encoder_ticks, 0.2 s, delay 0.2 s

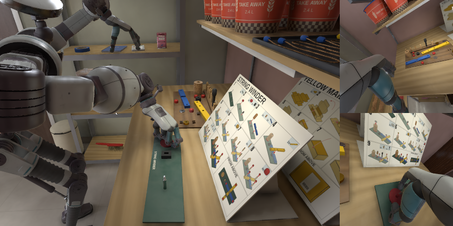R joints 13 98 2 133 53 -91 120, 519 -511 910, 0 1 -100, 34 -94 -1, 30, tips 24 23 134, 25 92 135, 9 55 80. L joints 147 38 -82 135 86 -97 96, 509 15 1203, 0 0 -100, -100 0 0, 119, tips 21 14 152, 30 -130 154, 6 -130 154. Torso joints 403. Camera 270 -1134 1406, 35 81 -47, 91 -41 -2
2191,3166,2075,3560,2647,1017,3410,30,24,23,134,25,92,135,9,55,80,3721,2477,1118,3580,3027,945,3142,119,21,14,152,30,-130,154,6,-130,154,403

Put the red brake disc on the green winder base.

2210,3164,2069,3562,2654,1009,3403,33,23,21,137,24,95,139,9,54,90,3721,2477,1118,3579,3027,945,3142,119,21,14,152,30,-130,154,6,-130,154,403
